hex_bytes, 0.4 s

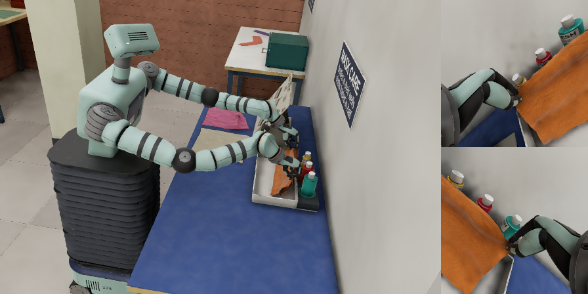R 331 805 1091, 21 97 6, 97 -20 -15, 0, tips 12 33 104, 14 45 103, 6 38 53. L 364 805 1303, 18 98 -13, -97 20 15, 0, tips 13 -36 102, 13 -48 104, 6 -38 53. Base. Camera 911, 4 53 85, 100 -7 0

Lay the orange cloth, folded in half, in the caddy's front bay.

81275973495A807824FFF8008008008008008008008008008108A47356A37FC7DDFFF800800800800800800800800800800800800
